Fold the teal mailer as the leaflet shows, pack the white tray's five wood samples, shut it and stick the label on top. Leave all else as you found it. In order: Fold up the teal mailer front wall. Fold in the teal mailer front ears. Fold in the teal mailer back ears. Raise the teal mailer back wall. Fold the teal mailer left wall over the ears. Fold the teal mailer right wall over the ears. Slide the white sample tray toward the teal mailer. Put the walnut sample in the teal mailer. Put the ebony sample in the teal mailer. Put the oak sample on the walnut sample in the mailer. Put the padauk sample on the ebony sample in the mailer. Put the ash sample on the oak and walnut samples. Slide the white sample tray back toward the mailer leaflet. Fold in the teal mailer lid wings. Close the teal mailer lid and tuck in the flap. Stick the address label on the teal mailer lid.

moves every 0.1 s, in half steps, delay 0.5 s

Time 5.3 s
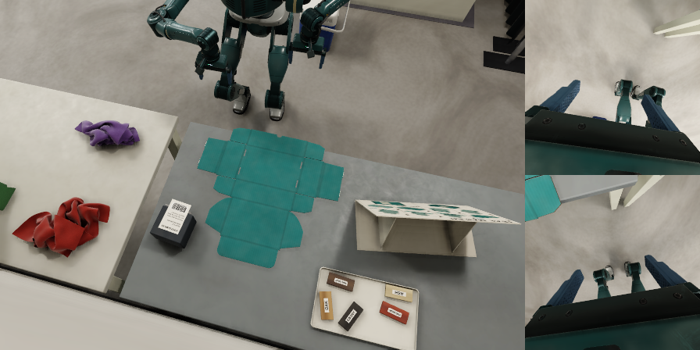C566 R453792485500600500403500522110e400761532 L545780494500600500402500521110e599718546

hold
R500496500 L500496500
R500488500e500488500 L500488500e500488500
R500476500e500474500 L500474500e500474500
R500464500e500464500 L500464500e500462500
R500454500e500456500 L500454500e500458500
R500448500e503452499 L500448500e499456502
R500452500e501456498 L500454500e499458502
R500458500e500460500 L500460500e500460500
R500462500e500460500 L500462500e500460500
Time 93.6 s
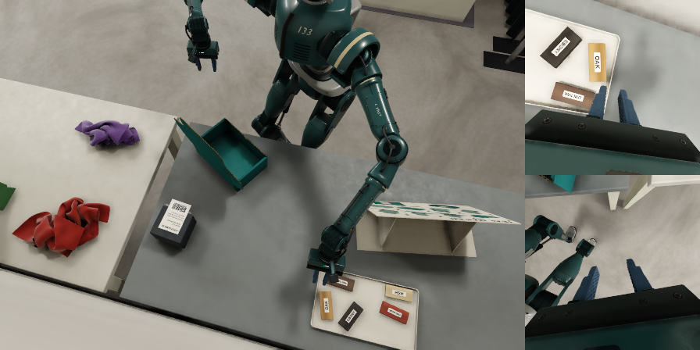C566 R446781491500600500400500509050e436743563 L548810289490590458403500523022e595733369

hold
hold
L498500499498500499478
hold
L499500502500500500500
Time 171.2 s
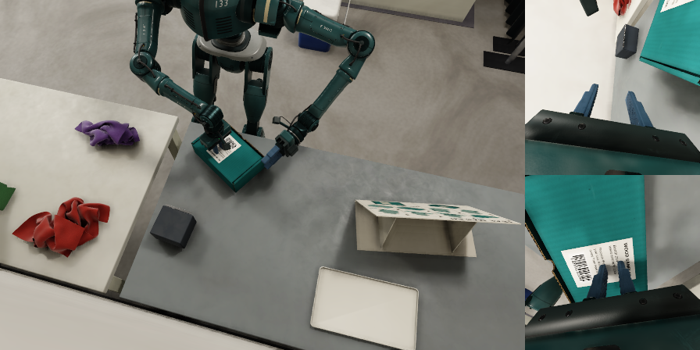C566 R458804411498600498430498428020e401742458 L502781383429521433515598514050e583726465

R537488539
R535514535
R521532522
R512532512
R504522505
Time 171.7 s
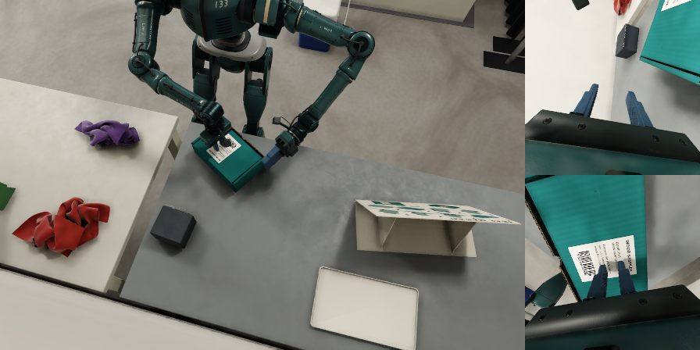C566 R461799414499600498430498429020e400739457 L502782383429521433515598514050e583727466

R500512500
hold
hold
R497472501
R494436506
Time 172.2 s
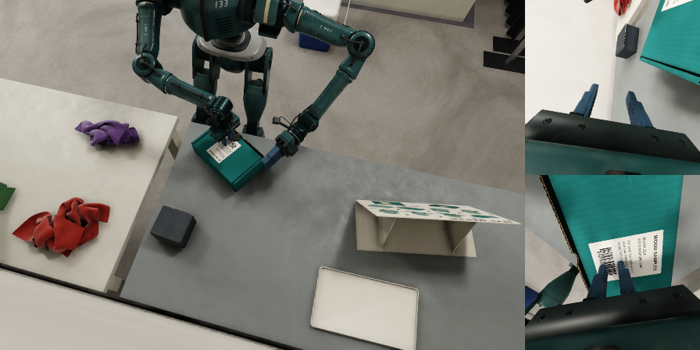C566 R467804419498600498430498428020e403743458 L502781383429521433515598514050e583727466

R482412517500500500500
R469414532500500500530e452458494
R454426549
R441442562
R432454569
R431462570
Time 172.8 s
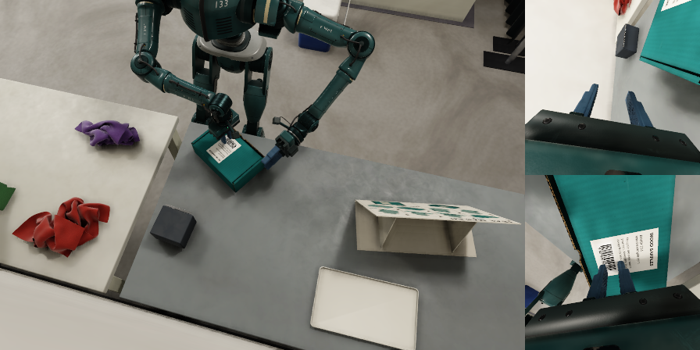C566 R466795420499600498430498428020e399738457 L502782383429521433515598514050e583727466

R439468566e431482521
R449474553e442464518
R471486532e468470511
hold
R499500502502500501500
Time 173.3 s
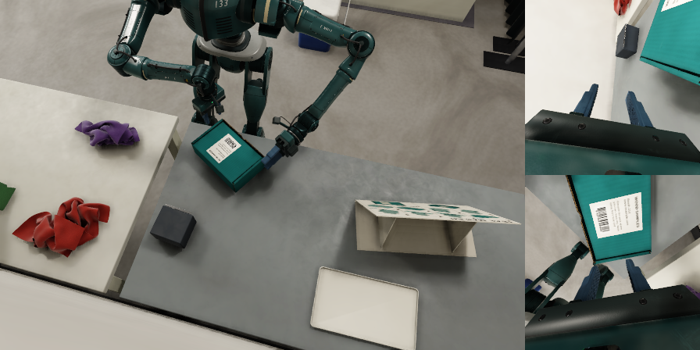C566 R451778435499600497430497428050e379733460 L502782383429521433515598514050e583726465

hold
hold
hold
R501500498
hold
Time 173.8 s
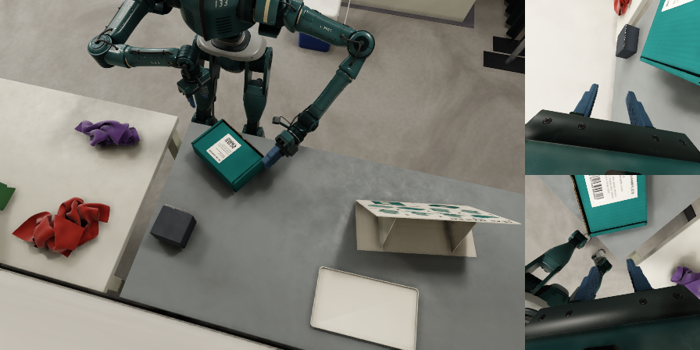C566 R443773445499600498430498429050e371727463 L502782383429521433515598514050e583726465

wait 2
L515472483496498502510
L531444468494498506500
L537436462493500507500
L533444466494500506500
L520466479497500505500
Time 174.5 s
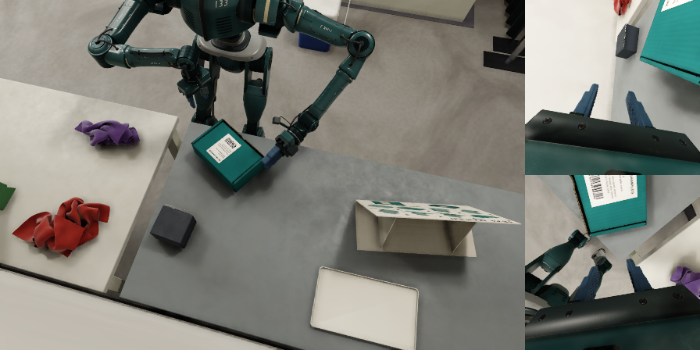C566 R443773445498600498430498429050e371727463 L502782383429521433515598514050e583726465

L507488493499500502500
hold
hold
hold
hold
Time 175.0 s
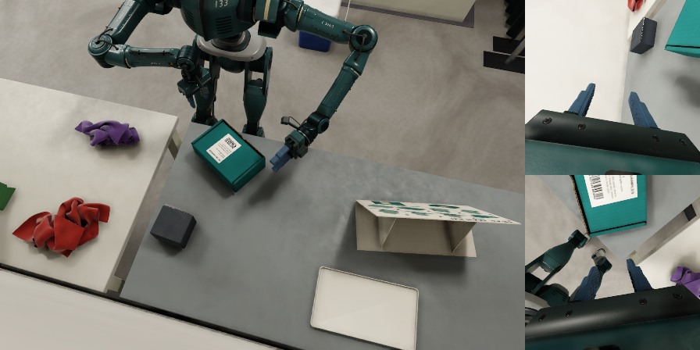C566 R443773445498600498430498429050e371727463 L510768375428514432510599510060e585724468

hold
hold
hold
hold
hold
